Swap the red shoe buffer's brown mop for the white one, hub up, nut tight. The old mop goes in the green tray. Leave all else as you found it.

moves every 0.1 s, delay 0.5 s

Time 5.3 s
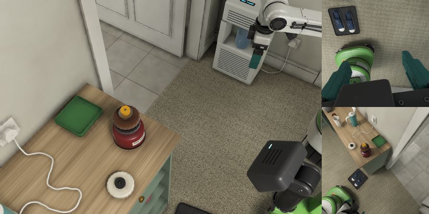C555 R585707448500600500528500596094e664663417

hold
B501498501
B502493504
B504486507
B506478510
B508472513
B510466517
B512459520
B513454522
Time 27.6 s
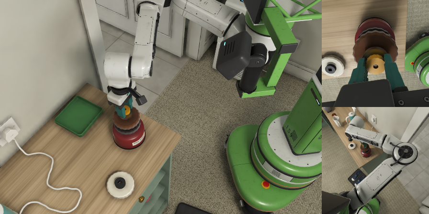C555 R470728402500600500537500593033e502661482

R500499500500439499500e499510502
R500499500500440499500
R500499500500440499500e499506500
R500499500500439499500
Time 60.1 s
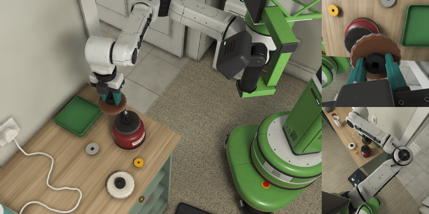C555 R454719408501600500405501532037e499673480

R464539514
R468541512e494519481
R477543509e496518484
R485543506e499521488
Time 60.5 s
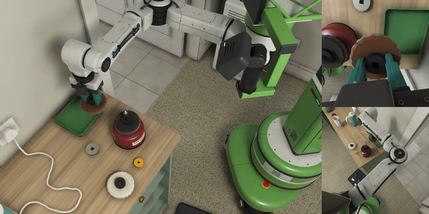C555 R436731415501600500405501532037e496680475

R493538503e501520493
R498528501
R500517500
R500509500
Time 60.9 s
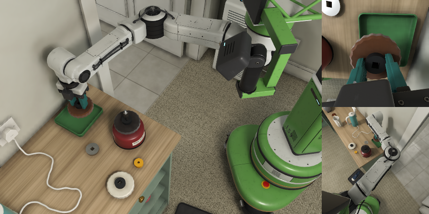C555 R422747421501600500405501532037e494688467

R500504499
hold
hold
R501501500500500500512
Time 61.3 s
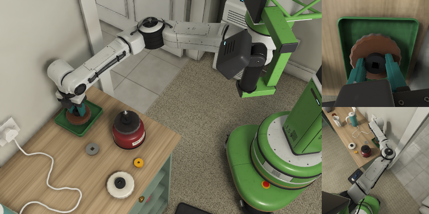C555 R419761422500600500405500532037e494695464

hold
hold
hold
hold
hold
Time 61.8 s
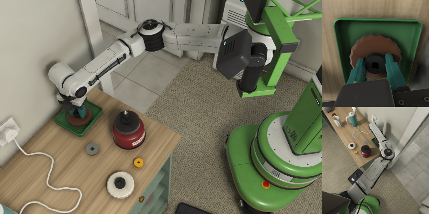C555 R419763422500600500405500532037e494695464

R500498500500500500503
R500489499
R502480497
R509475488
R516475476e500487504
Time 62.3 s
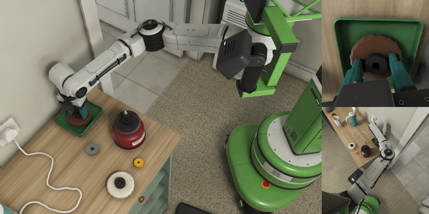C555 R419763422500600500405500532049e494695464

R523479464e499488500
R527485458e498494495
R529489455e497496491
R530491455e496497488
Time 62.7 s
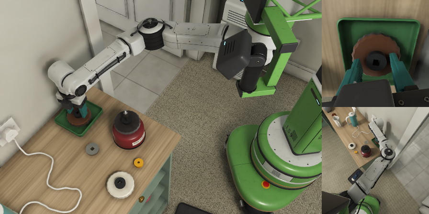C555 R419759422500600500405500532052e493694464

R530493454e496500485
R529495454e496499483
R529497453e495500478
R530498454e495500476
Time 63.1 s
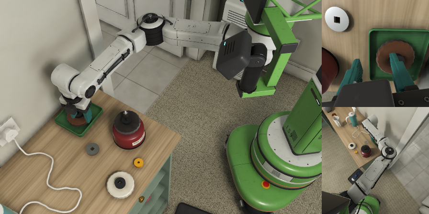C555 R430750405500600500405500532052e493689463

R530499454e495501473
R530502454e496503471
R529504454e497505469
R528506456e498503469
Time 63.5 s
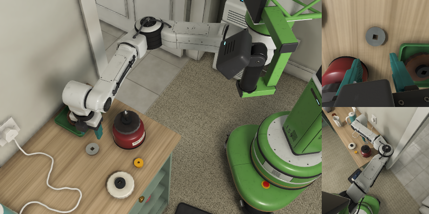C555 R442747386500600500405500532052e491688456

R524510463
R518512472
R511512483
R506510491
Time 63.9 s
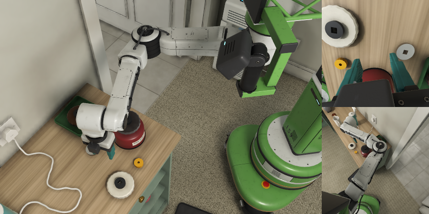C555 R455747366500600501405500532052e489689443

R503506497
hold
hold
hold
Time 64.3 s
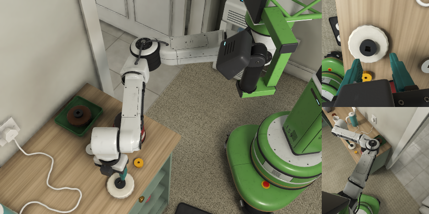C555 R465752352500600501405500532052e489692434

hold
R501506500
R501513500
R501518500
R501518501
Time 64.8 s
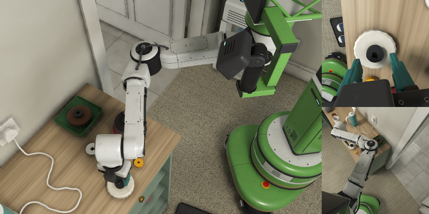C555 R466754350500600500405500532052e489693433

R501515501
R500510500
hold
hold
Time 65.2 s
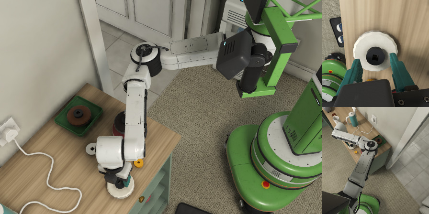C555 R466759350500600500405500532052e490696433

R500500500
R500500500500500501460
R500500500500500501460e500497502
R500499500500500500460e500496502
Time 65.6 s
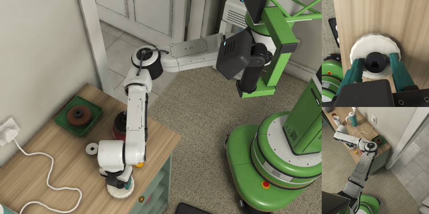C555 R466764350500600500405500532052e490699433

hold
hold
R501500500500500500460
R500500500500500500462
hold
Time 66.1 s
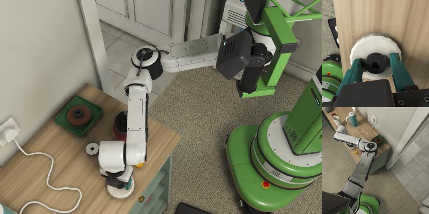C555 R466764350500600500405499532052e490699433

hold
hold
hold
hold
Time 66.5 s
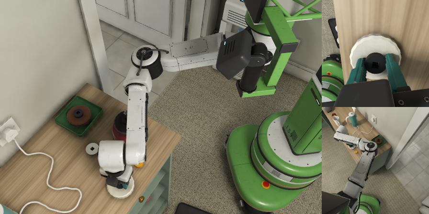C555 R466764350500600500405500532037e490698433

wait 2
R501493500
R501485501
R500475503
R500467506
R501460511e497477513
R502457518e497474518
R502457525
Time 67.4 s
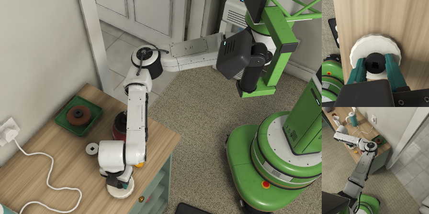C555 R466762350500600500405500532037e490697433

R503459529
R503461532
R504464535
R504467538e507481536
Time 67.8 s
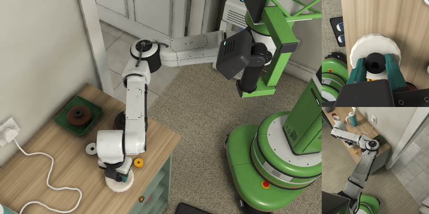C555 R466747354500600500405500532037e489688439

R503470540e509478537
R503473543e513469540
R504475544e515471539
R505481544e517484540
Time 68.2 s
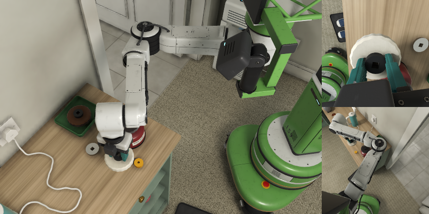C555 R467730366499600500405500532037e489681451

R504488542
R503498534
R502508523
R501512512
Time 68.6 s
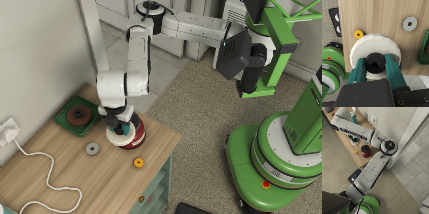C555 R469718384499600500405499532037e495669468

R501510504
R500505500
hold
hold
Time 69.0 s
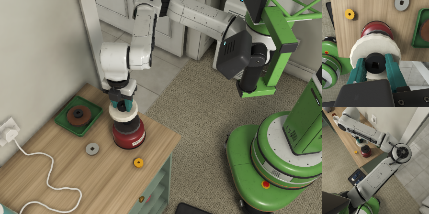C555 R470715400500600500405500532037e500670481

hold
R501500500
R501501501500499500500
R501503501
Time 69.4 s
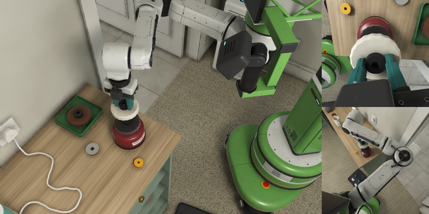C555 R470718402500600500405500532037e500671482

R500504501
R500505500
R501505500
R501505500
R500506500
R500506500
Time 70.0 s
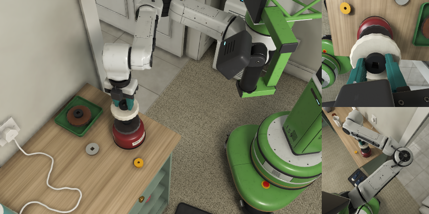C555 R470719402500600500405500531037e501672482

R500505500
R500505500
R500505500
R501505500
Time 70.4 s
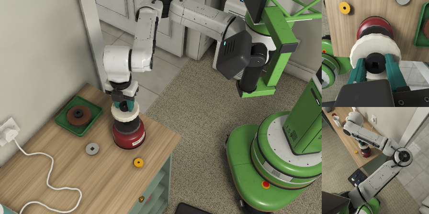C555 R470721402500600500405500531037e500674482

R500505500
R500506500e501500502
R500506500
R501505500
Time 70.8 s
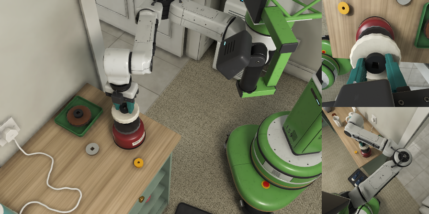C555 R470724402500600500405500531037e500676482

R501505500
R500505500
R500505500
R500505500
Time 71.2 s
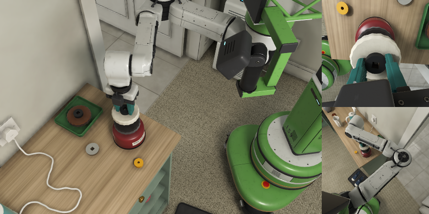C555 R470727402500600500405500531037e500676482

R500505500
R501505500
R501505500
R500506500
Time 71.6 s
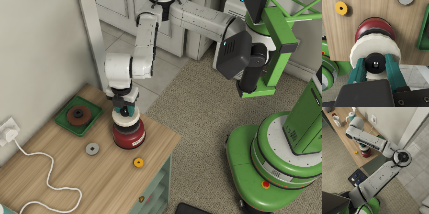C555 R470729402500600500405500531037e500678483

R500506500
R500505500
hold
hold
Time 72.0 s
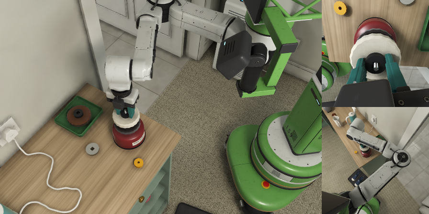C555 R470731402500600500405500531037e501679483

R501500500500500500512
hold
hold
hold
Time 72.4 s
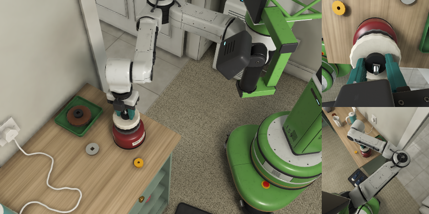C555 R470734402500600500405500531037e500681483

hold
R500500500
R500497500
R500488500
R499478500500500500514
R494469498
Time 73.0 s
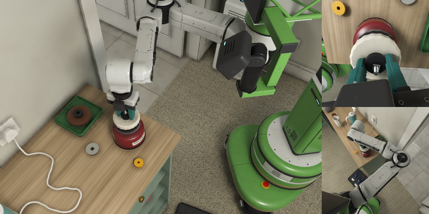C555 R470734402500600500405500531046e501681483

R487468494e495480489
R472485486e490487479
R459506481
R456522479
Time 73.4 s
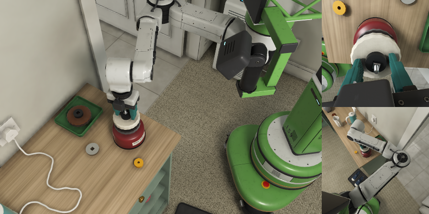C555 R470731402500600500405500531053e500678483

R459530481
R463538483
R467543484
R473546487e494523475
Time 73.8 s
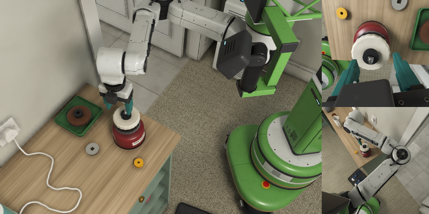C555 R462722398500600500405500531063e496674474

R479547490e496520479
R486543494499501501500
R493536497
R496525499
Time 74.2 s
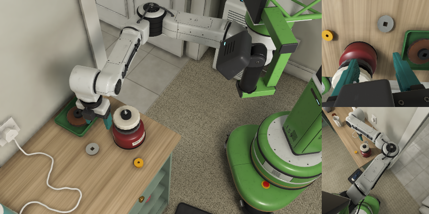C555 R445735390501600500405501531063e491683460

R499516499
R500508500
hold
R500500500
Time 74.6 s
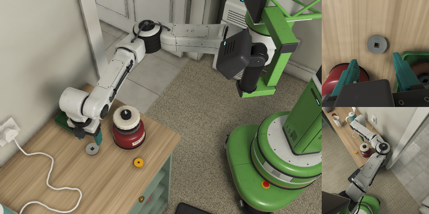C555 R437754386501600500405501532063e490691453

hold
R500501500
R500506500
R501512500
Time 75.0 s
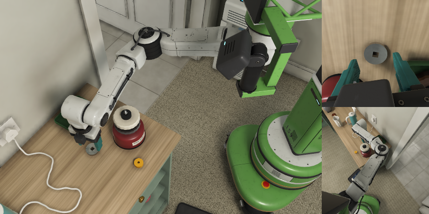C555 R436760386500600500405500532063e491694453

R501517500
R500517500
R500513500e501504499
R500508500
R500504500
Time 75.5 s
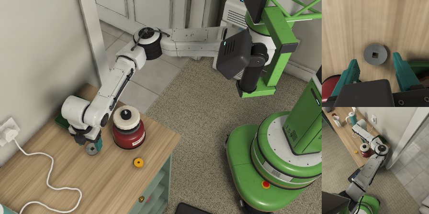C555 R436762386500600500405500532063e491696452

hold
hold
R500499500501500500460
R500499500501500500460
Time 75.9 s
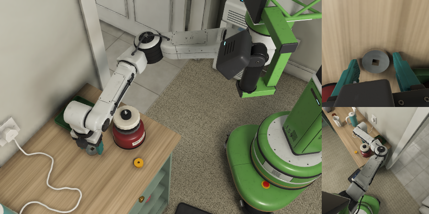C555 R436768386500600500405500532063e491698452

R501500500500500500460
R501500501
R500500501500500500460
R500499500500500500460
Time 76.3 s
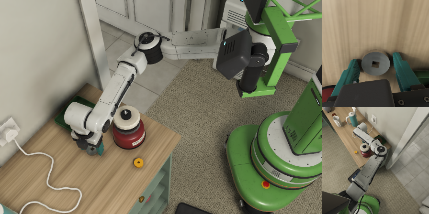C555 R436769386500600500405500532063e491699451

R500499500500500500490
R500499500500500500490
R500499500500500500490
hold
